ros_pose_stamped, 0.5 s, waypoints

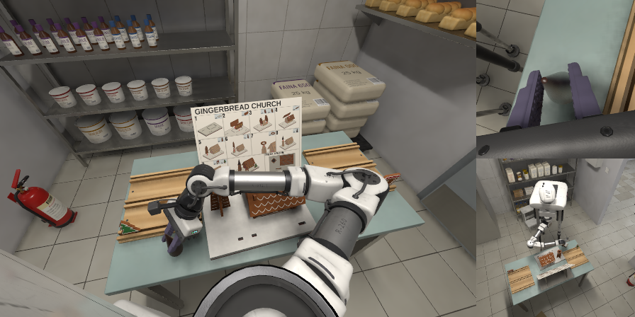R 370 272 79, -51 32 -80, 54 84 0, 27. Base. Head 19 47. Camera 245 26 639, 64 22 -73, 32 -95 0
pose: {position: {x: 0.3699, y: 0.2720, z: 0.0794}, orientation: {x: -0.265, y: -0.910, z: -0.088, w: 0.305}}
gripper: {position: 0.0269}
base: {forward: 0.0000, left: 0.0000, turn_left: 0.000}
head: {pan: 0.331, tilt: 0.821}

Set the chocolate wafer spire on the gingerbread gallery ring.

pose: {position: {x: 0.4861, y: 0.2242, z: 0.2409}, orientation: {x: -0.361, y: -0.862, z: -0.149, w: 0.322}}
gripper: {position: 0.0259}
base: {forward: -0.0001, left: 0.0000, turn_left: 0.000}
